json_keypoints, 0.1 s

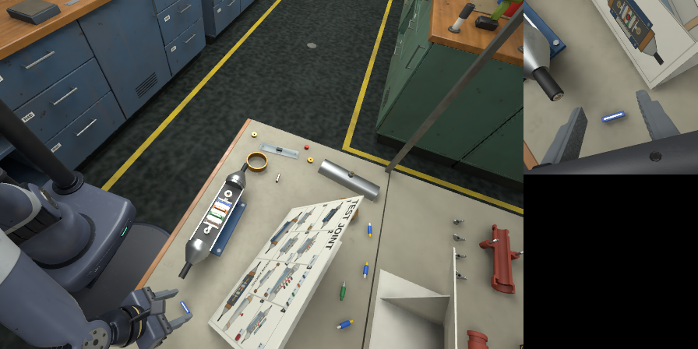R 457 -38 87, 35 49 -80, 86 -51 7, 58. Base. Camera 620 -65 785, -13 55 -83, 94 34 8
{"arm": {"points": [414.7, -96.5, 182.5, 423.9, -18.3, 83.9, 490.4, -58.0, 89.3]}, "base": [0.0, 0.0, 0.000]}

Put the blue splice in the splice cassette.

{"arm": {"points": [420.6, -100.9, 159.0, 423.1, -20.7, 61.7, 490.6, -59.3, 62.7]}, "base": [0.0, -0.1, 0.000]}
